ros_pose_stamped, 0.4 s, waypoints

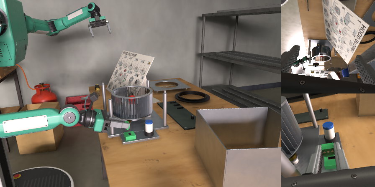R 549 -464 71, 95 0 -31, 1 -100 1, 23. L 575 336 384, 14 -59 -79, 99 1 16, 110. Base. Camera 405 -1223 439, 26 92 -30, 96 -28 -3
right_pose: {position: {x: 0.5490, y: -0.4644, z: 0.0711}, orientation: {x: 0.811, y: 0.005, z: 0.586, w: 0.002}}
right_gripper: {position: 0.0228}
left_pose: {position: {x: 0.5746, y: 0.3360, z: 0.3840}, orientation: {x: 0.684, y: 0.655, z: -0.163, w: 0.276}}
left_gripper: {position: 0.1100}
base: {forward: 0.0000, left: 0.0000, turn_left: 0.000}

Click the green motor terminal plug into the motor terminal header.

right_pose: {position: {x: 0.5563, y: -0.4676, z: 0.0591}, orientation: {x: 0.814, y: -0.001, z: 0.581, w: 0.004}}
right_gripper: {position: 0.0000}
left_pose: {position: {x: 0.5745, y: 0.3360, z: 0.3840}, orientation: {x: 0.684, y: 0.655, z: -0.163, w: 0.276}}
base: {forward: 0.0000, left: 0.0001, turn_left: 0.000}
